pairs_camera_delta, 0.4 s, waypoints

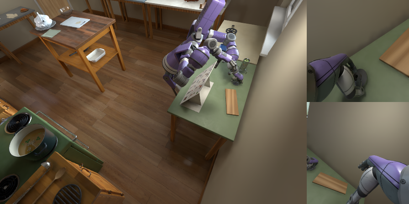R 515 -251 1036, 24 62 75, 89 17 -43, 96, tips 15 -12 123, 21 106 124, 4 106 125, -13 107 122. L 843 -191 1461, 8 58 81, -89 -32 32, 10, tips 18 -29 106, 18 -64 108, 6 -44 65, -10 -41 58. Base. Camera 1119, -8 -58 -81

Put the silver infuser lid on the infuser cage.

R: position x=+0 y=-1 z=+0 rotation rx=-0.2 ry=-0.1 rz=+0.1 | L: position x=+2 y=-42 z=-40 rotation rx=-0.5 ry=-0.1 rz=+0.0 grip=-10 thumb thumb_x=+0 thumb_y=-1 thumb_z=-2 index index_x=+1 index_y=+5 index_z=-2 middle middle_x=+0 middle_y=+0 middle_z=+0 ring ring_x=+0 ring_y=+1 ring_z=+1 | base forward=+0 left=+0 turn_left=+0.0
